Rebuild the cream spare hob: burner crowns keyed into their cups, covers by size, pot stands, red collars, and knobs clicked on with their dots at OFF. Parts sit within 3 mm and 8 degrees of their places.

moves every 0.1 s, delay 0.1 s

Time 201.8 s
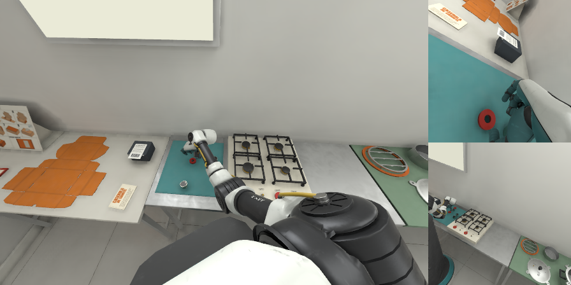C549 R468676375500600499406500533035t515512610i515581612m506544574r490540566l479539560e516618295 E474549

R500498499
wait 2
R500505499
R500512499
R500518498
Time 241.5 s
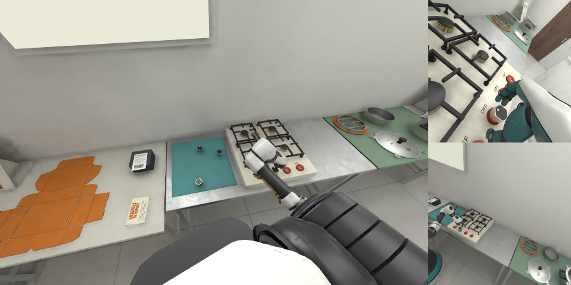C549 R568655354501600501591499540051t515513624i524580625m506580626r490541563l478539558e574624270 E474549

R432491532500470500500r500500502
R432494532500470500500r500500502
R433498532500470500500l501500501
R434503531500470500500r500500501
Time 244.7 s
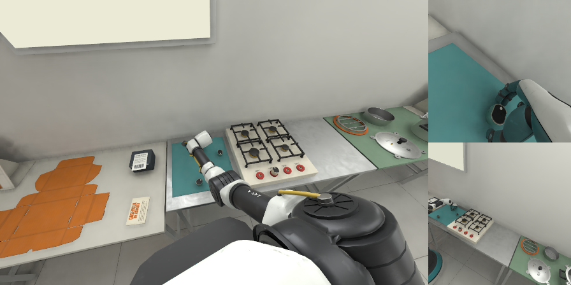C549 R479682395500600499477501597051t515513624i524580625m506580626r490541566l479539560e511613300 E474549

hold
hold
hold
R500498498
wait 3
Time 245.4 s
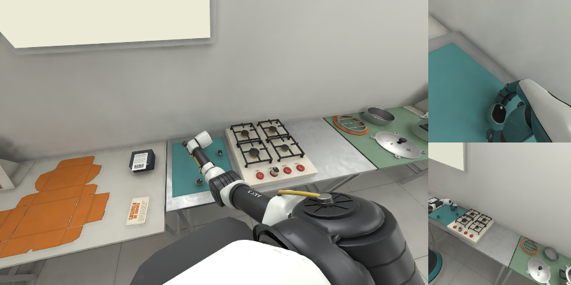C549 R479682395500600499477501597051t515513624i524580625m506580626r490541566l479539560e511614299 E474549

R500497499t500505500i500495500m500495500
hold
Rt500505500i500495500m500495500
Rt500504500i500495500m500494500
Rt500504500i500495500m500495500
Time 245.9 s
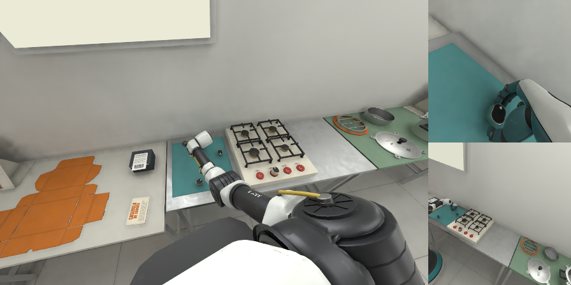C549 R479682395500600500477501597040t515519624i524574625m506574626r490541566l479539560e511614299 E474549

Rt500504500i500495500m500494500
Rt500504500i500495500m500494500
Rt500504500i499500500m500494500
Rt500504499i499499500m500498499
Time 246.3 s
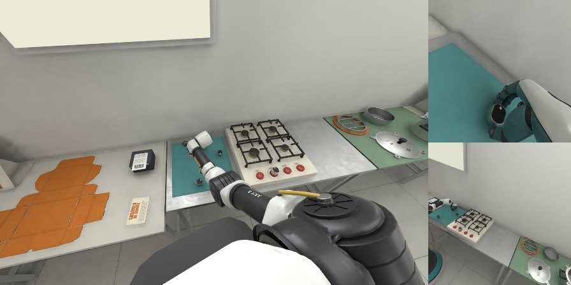C549 R479682395500600500477501597033t515521625i524570625m506569626r490541566l479539560e511614299 E474549

R499498498t501513497i499495498m500495497r500500498l500500498
R499497498t501520495i499490498m500492496r500500497
R499496499t501518496i499491498l501500497
R500494499t501518496i499490498m500491497r500500497
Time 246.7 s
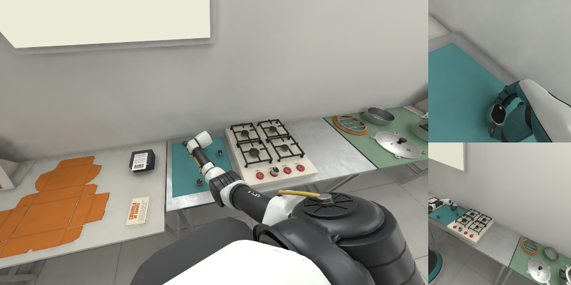C549 R479681395500600499477501597031t515523624i524570625m506568625r490541563l479539558e511614299 E474549

R500492499r500500497l501500497
R500487498t501519495m500490497
R499481498r500500497l500500498
R499473498t502520495l500500498
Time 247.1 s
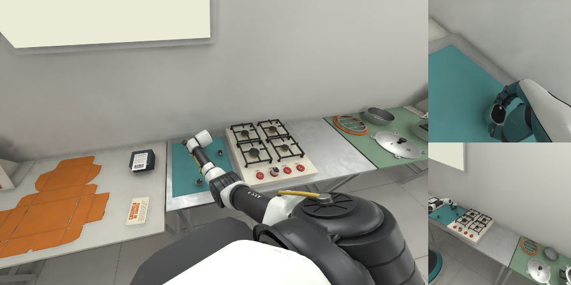C549 R479678395501600500477501597031t515523624i524570625m506568625r490540561l479539555e512615298 E474549

R500466499r500501497l500500498
R500461499t502521494i499490497l500501498
R500460499r500501498l500501498
R499461499
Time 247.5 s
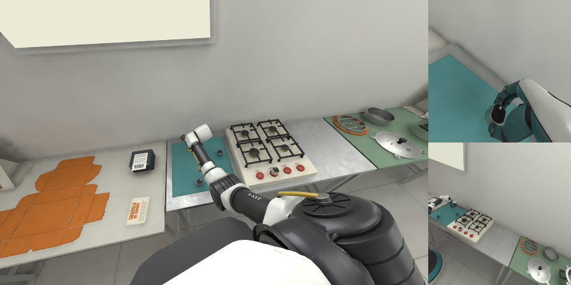C549 R479666395500600500477500597030t515523624i524569625m507568625r490541558l479540553e512616297 E474549

R500465499i498490498r499501499l500501499
R499471499
R499477499
R499485499t502520495m499489496r500501499l500501499
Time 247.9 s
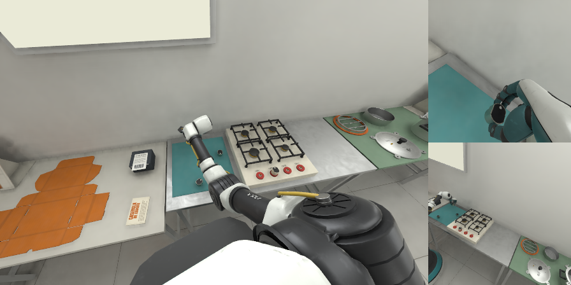C549 R479654395500600500477500597030t515524624i524570625m507569625r490542557l478541551e511615297 E474549

R500491499
hold
hold
hold
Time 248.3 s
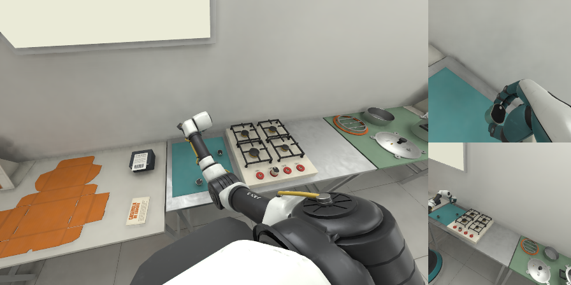C549 R479652395500600500477501597030t515523624i524570625m506568625r490543556l478542551e510614298 E474549

hold
B498497500
B496492500
B493486500
B489481500
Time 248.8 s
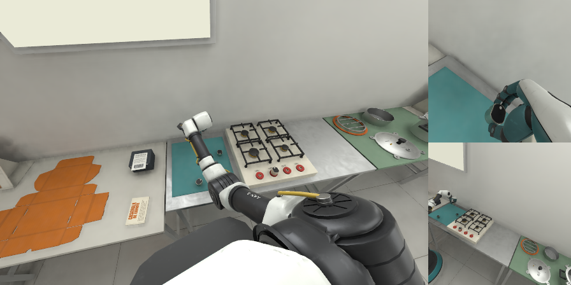C549 R480652395501600500477501597030t515523624i524570625m506568625r490543556l478542551e513615298 E474549

B486476500
B484471500
B481466501
R500498499 B479463501
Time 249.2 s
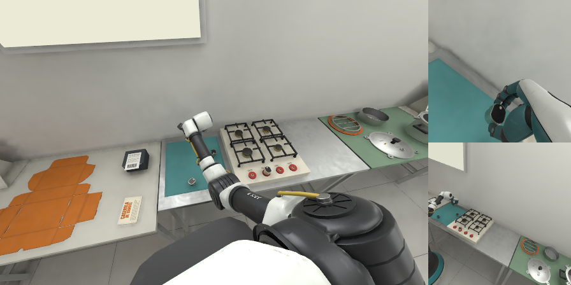C549 R480652395501600500477501597030t515523624i524570625m506568625r490543556l478542551e514615297 E474549

B478461501
B477458501
B475456501
B475456500
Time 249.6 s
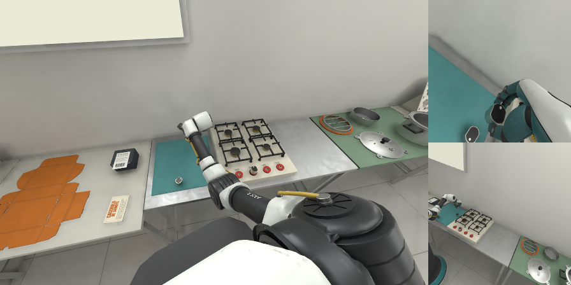C549 R480652395501600499477501597030t515523624i524570625m506568625r490543556l478542551e514615297 E474549

B476457500
B476458501
B477459501
B479462501
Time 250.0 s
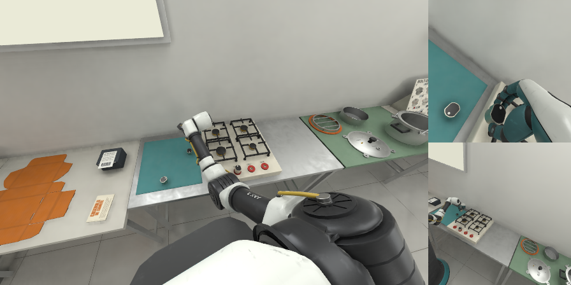C549 R479652395500600499477501597030t515523624i524570625m506568625r490543556l478542551e510615298 E474549

B481465501
B482469500
B485473500
B488478500
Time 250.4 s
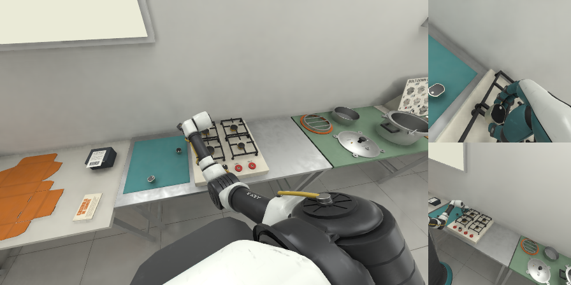C549 R479652395500600500477501597030t515523624i524570625m506568625r490543556l478542551e509614298 E474549

B491483501
B494489500
hold
Rt501520494i499489497m500490496
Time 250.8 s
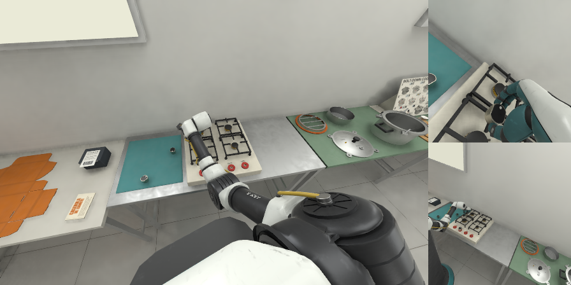C549 R478651395500600500477500597030t515523624i524570625m506568625r490543556l478542551e509614297 E474549

hold
hold
hold
hold
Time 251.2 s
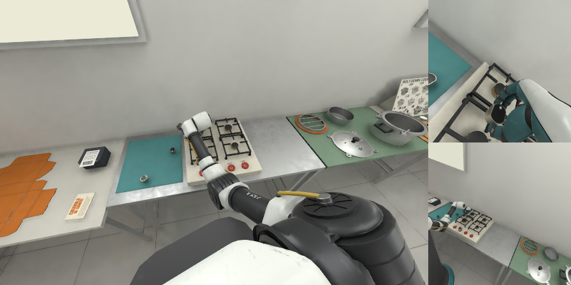C549 R479652395501600499477501597030t515523624i524569625m506568625r490543556l478542551e511615298 E474549

hold
hold
hold
R503498496
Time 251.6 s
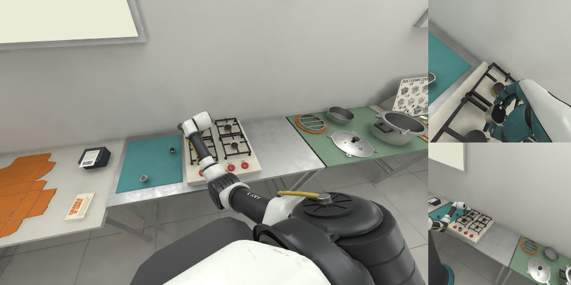C549 R479652395500600499477501597030t515523624i524569625m506568625r490543556l478542551e510615297 E474549

R510497493
R523497486
R536495479500501500500
R551497469
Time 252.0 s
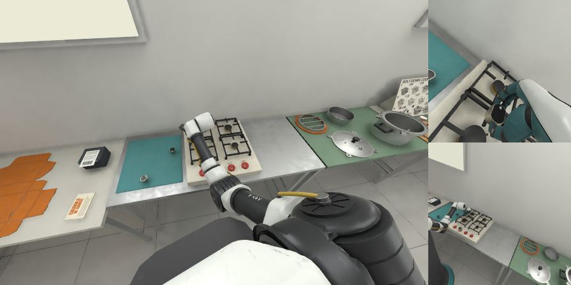C549 R485651392501600500477501597030t515523624i524569625m506568625r490543556l478542551e516619293 E474549

R562497463500501500500
R567500460500501500500
R565501461500501500500
R564504462500501500500
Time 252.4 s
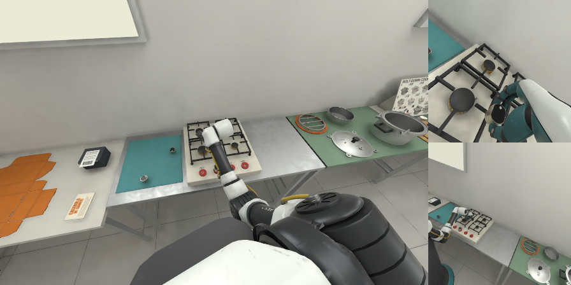C549 R511651377500600500479500598030t515523624i524569625m506568625r490543556l478542551e538629282 E474549

R563507463
R563512463499502500500
R559515465
R546516471
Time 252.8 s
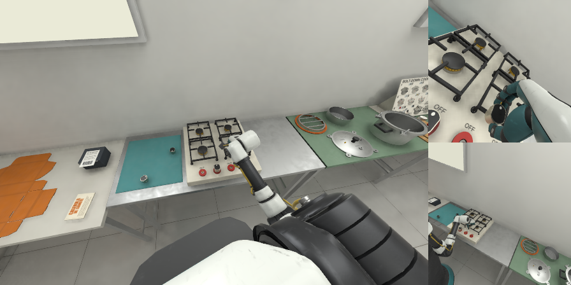C549 R533655365500600500480500598030t515523624i524569625m506568625r490543556l478542551e574625269 E474549

R531514480500500500500
R516510489
R506505496
R501502499
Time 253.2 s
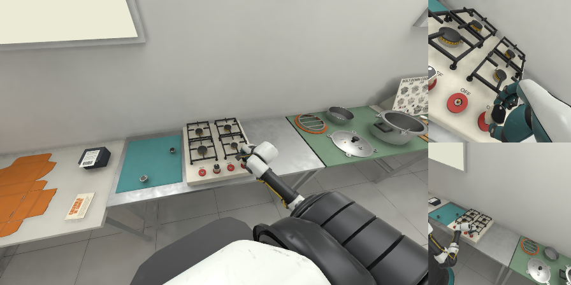C549 R544660358500600500481500598030t515523624i524569625m506568625r490543556l478542551e587617264 E474549

hold
hold
hold
hold
hold
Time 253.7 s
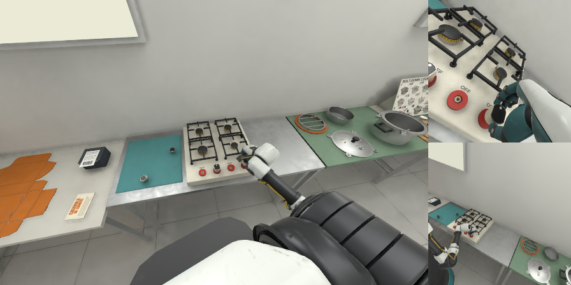C549 R544661358500600500481500598030t515523624i524569625m506568625r490543556l478542551e588617264 E474549

R498499501
hold
R498499501
hold
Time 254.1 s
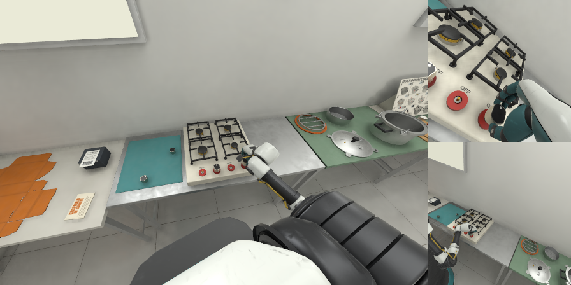C549 R544661359500600500481500598030t515523624i524569625m506568625r490543556l478542551e587617264 E474549

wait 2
R499499500
R500501499500502500500
R500502499
R500503499500502500500
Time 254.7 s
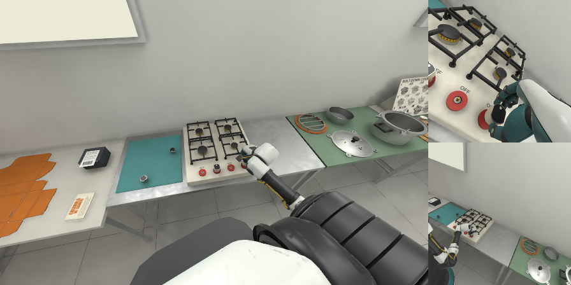C549 R544661358500600500482500598030t515523624i524569625m506568625r490543556l478542551e587618264 E474549

R499502500t503521495
R499502500
R499502500
R499503500
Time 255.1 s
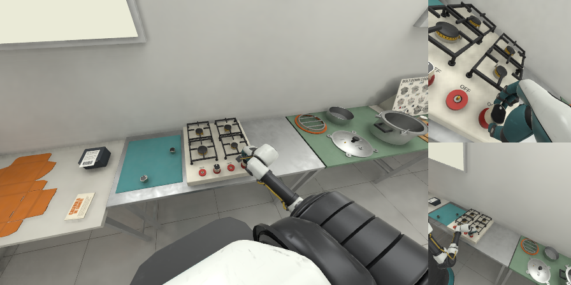C549 R545663358500600500483500599030t516523624i524569625m506568625r490543556l478542551e586619263 E474549

R499504500
R499503500
R499503500
R499503500
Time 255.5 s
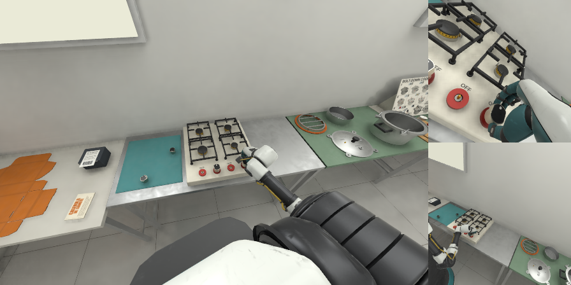C549 R545665358500600500483500599030t516523624i524569625m506568625r490543556l478542551e585619263 E474549

R499504500
R499504500
R498503499
hold
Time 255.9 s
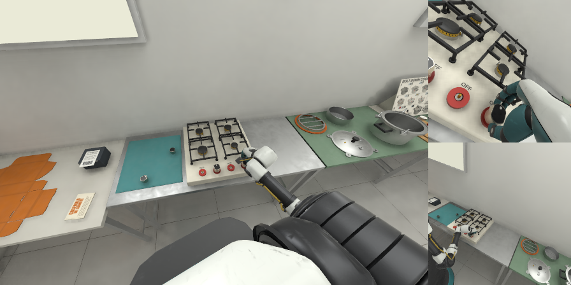C549 R545666359500600500483500599030t515523624i524569625m506568625r490543556l478542551e584620263 E474549

R499501500500500500500
R499498500
R499497500
hold
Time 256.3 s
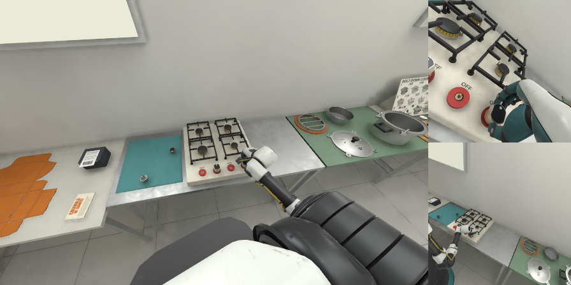C549 R545666358500600500483500599030t516523624i524569625m506568625r490543556l478542551e584620262 E474549

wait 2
Rt501521494m500491497
Rt500511498i499495499m500495499
R498497500t501500500i500499500m500499500
Rt500498500i500502500m500502500
Rt500496500i500504500m500504500
Rt500491500i500510500m500511500r500499502l500499501
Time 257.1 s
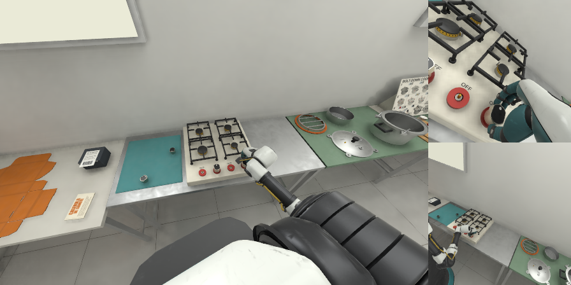C549 R544665359500600500483500599035t515520624i524571625m506570625r490543556l478542551e584620262 E474549

R499498499t500491500m500511500r500497503l501497503
R499497499t500495500m500507500r500498506l500499504
R499495500i499502500r500499504l501498504
R496489501500498500500r500500503l501499506
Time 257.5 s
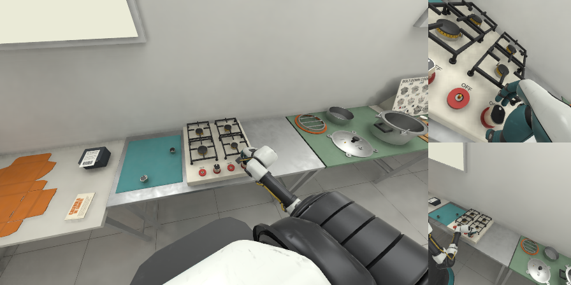C549 R544664359500600500483500599052t515513624i524580625m506580626r490540561l478540555e585619263 E474549

R490482502500494500500r500500502
R479478504500486500500r500500502
R466477506500478500500r500500502
R456482509500471500500r500500502
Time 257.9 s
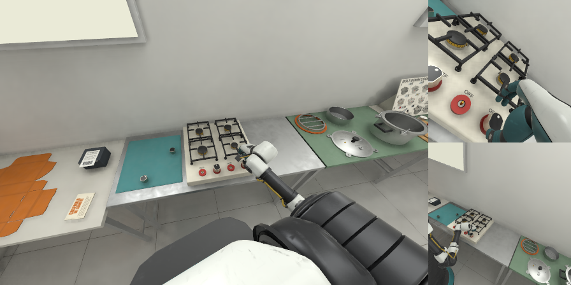C549 R535657360500600501463499593052t515513624i523580625m506580626r490540564l479539559e584619267 E474549

R447487511500465500500r500500502
R447493511500464500500r500500502
R451496510500468500500
R464498507500476500500
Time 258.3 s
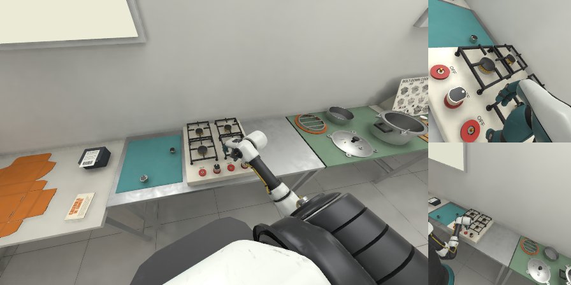C549 R517654364500600500427500568052t515513624i523580625m506580626r490540566l479539559e568625277 E474549

R479499503501486500500
R491499501501493500500
hold
hold
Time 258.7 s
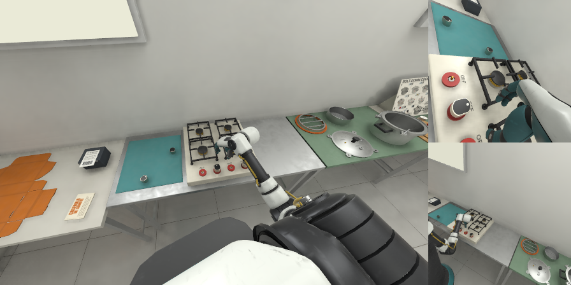C549 R513655365500600501421499561052t515513624i523580625m506580626r490540566l479539559e562626280 E474549

hold
hold
B500500501
B501501508
B502503520
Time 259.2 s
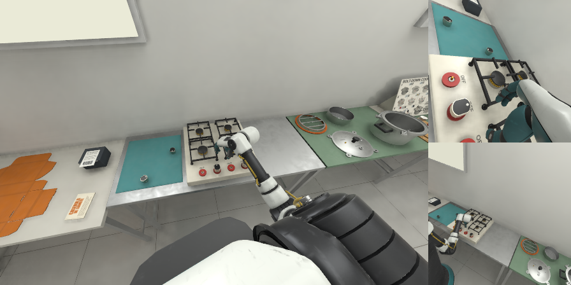C549 R513654365499600501421499561052t515513624i523580625m506580626r490540566l479539559e562626280 E474549

B503505535
B504507549
B505509561
B506511569
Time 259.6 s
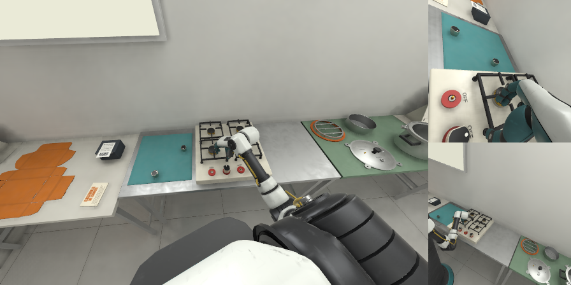C549 R513654365500600501421499561052t515513624i523580625m506580626r490540566l479539559e563626278 E474549

B507512575
R499499499 B507511576
B506511574
B506510568
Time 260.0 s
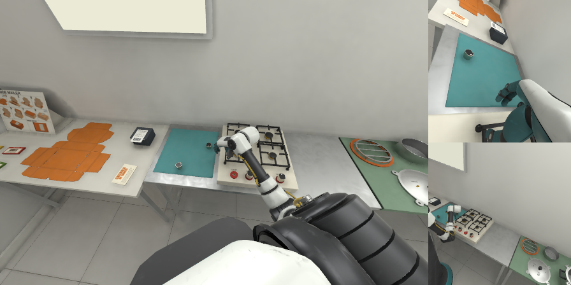C549 R513655364500600501421499561052t515513624i523580625m506580626r490540566l479539559e562626280 E474549

B505509561
B504507550
B503505535
B502503520
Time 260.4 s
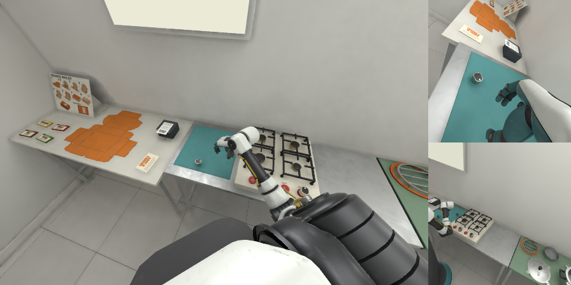C549 R514655365500600501421499561052t515513624i523580625m506580626r490540566l479539559e563626280 E474549

hold
hold
hold
hold
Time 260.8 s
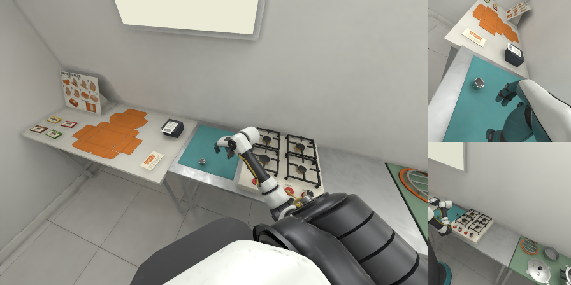C549 R513655365500600501421499561052t515513624i523580625m506580626r490540566l479539559e562626280 E474549

hold
hold
R496500500500498500500
R492502501500495500500
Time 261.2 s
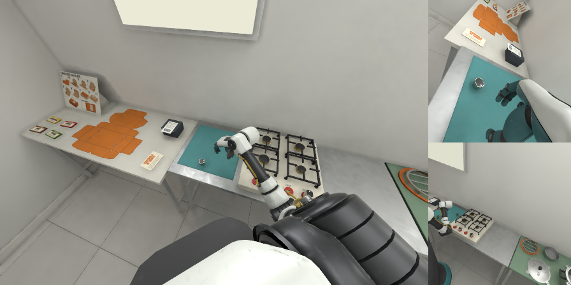C549 R513655365500600501420499561052t515513624i523580625m506580626r490540566l479539559e562626280 E474549

R481508503500487500500
R470514506500480499500
R458521508500472499500
R451526509500468499500
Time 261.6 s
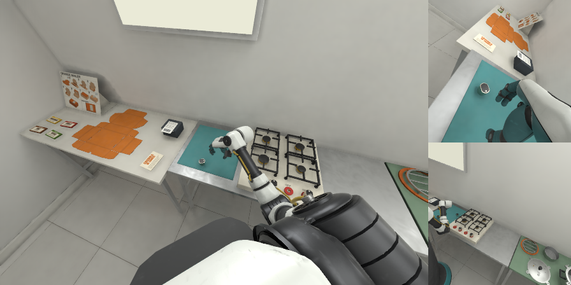C549 R503660367500600501408500540052t515513624i523580625m506580626r490540566l479539559e550627286 E474549

R450529509500467500500
R454529508500470500500
R464525506500475500500
R474520504500482500500
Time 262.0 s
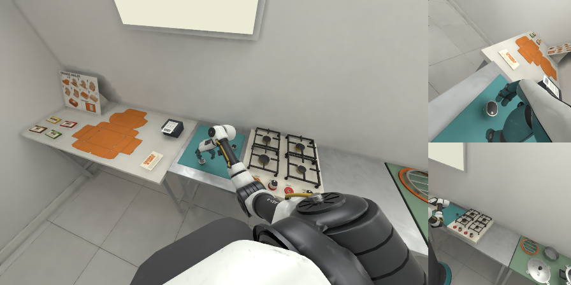C549 R485673370500600500400500498052t515513624i523580625m506580626r490540566l479539559e531621297 E474549

R486512501501490500500
R493506500501496500500
hold
hold
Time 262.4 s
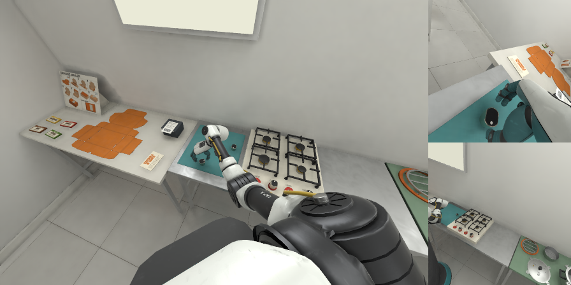C549 R482676371500600500400500492052t515513624i523580625m506580626r490540566l479539559e526618300 E474549

hold
hold
R500498498
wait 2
R500498498
hold
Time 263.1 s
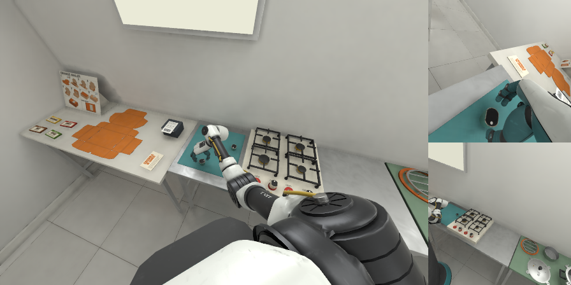C549 R483675370500600500400500492052t515513624i523580625m506580626r490540566l479539559e527618300 E474549

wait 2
R500502499
R500506499
R501509499500501500500
R500509499
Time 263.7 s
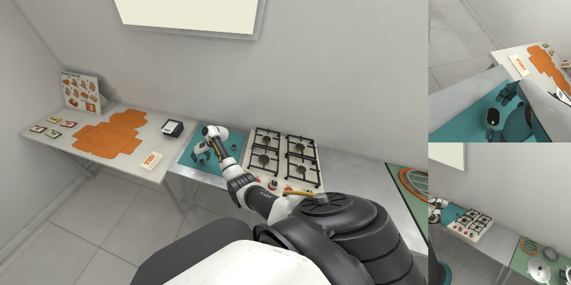C549 R483678370500600500400500492052t515513624i523580625m506580626r490540566l479539559e527618300 E474549

R500509499500501500500
R500507499
R500505499
R500503499
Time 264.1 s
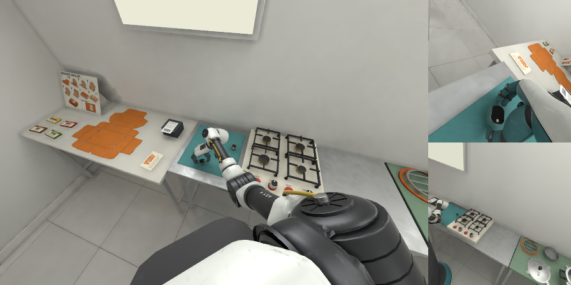C549 R483681370500600500400500493052t515513624i523580625m506580626r490540566l479539559e526618300 E474549

hold
R499499499
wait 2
Rt500505500i500495500m501495500
R500497499
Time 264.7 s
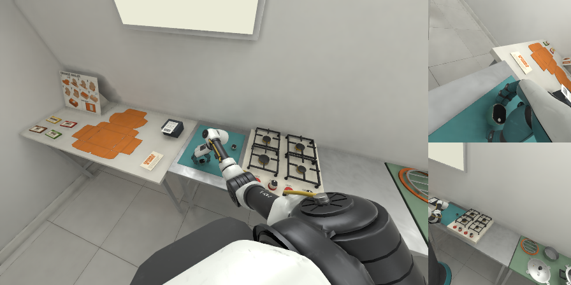C549 R483682370500600500400500493052t515513624i523580625m506580626r490540566l479539559e526618300 E474549

Rt500505500i500495500m500495500
Rt500504500i500495500m500494500
Rt500504500i500495500m500494500
Rt500504500i500495500m500494500
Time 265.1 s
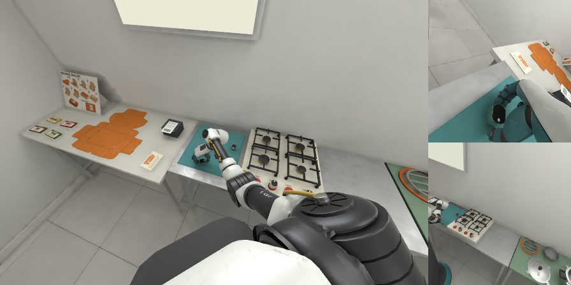C549 R483682370500600500400500493039t515519624i523573625m506573626r490540566l479539559e526618300 E474549

Rt500504500i500495500m500494500
Rt500501500i500495500m500499500
Rt500504499i500499500m500497499
Rt500513497i499496498m500494497r500500498l500501498
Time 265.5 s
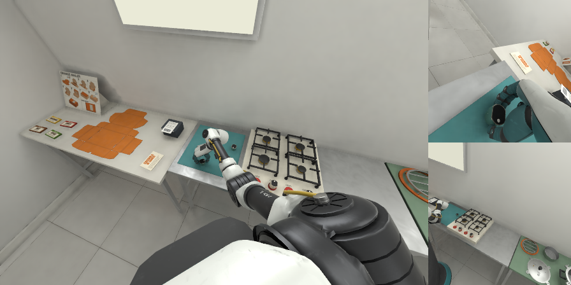C549 R483682370500600500400500493034t515520625i524569626m506569626r490540566l479539559e526618300 E474549

R499498498t501520495i499493498m500491496r500500497l500500497
R499496498i499492498l501500497
R500494498t501519496i499491498m499490497r500500497l501500497
R504491497500499500500r500500497
